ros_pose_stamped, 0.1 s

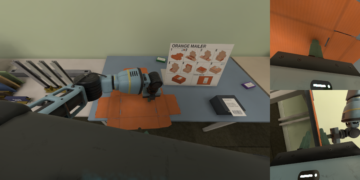R 270 -36 755, 75 67 0, 0 1 100, 30. L 490 -30 775, 0 0 -100, 28 -96 0, 0. Base. Head 10 55. Camera 167 14 1338, 57 10 -82, 18 -98 0
right_pose: {position: {x: 0.2699, y: -0.0356, z: 0.7547}, orientation: {x: 0.289, y: 0.647, z: 0.643, w: 0.290}}
right_gripper: {position: 0.0304}
left_pose: {position: {x: 0.4900, y: -0.0302, z: 0.7749}, orientation: {x: 0.990, y: 0.140, z: 0.002, w: 0.000}}
left_gripper: {position: 0.0000}
base: {forward: 0.0000, left: 0.0000, turn_left: 0.000}
head: {pan: 0.180, tilt: 0.959}

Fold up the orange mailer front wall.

right_pose: {position: {x: 0.2837, y: -0.0331, z: 0.7567}, orientation: {x: 0.289, y: 0.647, z: 0.643, w: 0.290}}
left_pose: {position: {x: 0.4857, y: -0.0317, z: 0.7661}, orientation: {x: 0.990, y: 0.139, z: -0.004, w: 0.001}}
left_gripper: {position: 0.0001}
base: {forward: 0.0000, left: 0.0002, turn_left: 0.000}
